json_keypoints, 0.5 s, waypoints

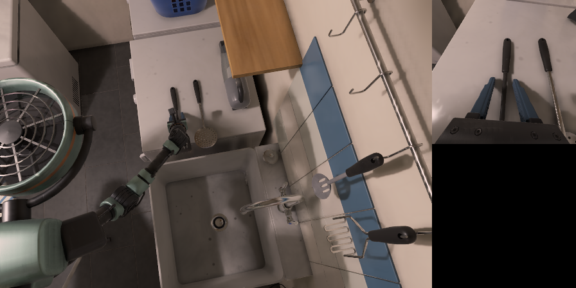R 417 518 16, -1 71 -71, 100 2 0, 40. Camera 497 -42 1278, 5 30 -95, 98 -18 0
{"arm": {"points": [418.5, 433.7, 100.8, 387.0, 517.9, 15.9, 447.0, 519.0, 15.9]}}

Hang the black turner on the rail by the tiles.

{"arm": {"points": [418.3, 433.7, 100.8, 406.8, 518.3, 15.9, 426.8, 518.6, 15.9]}}
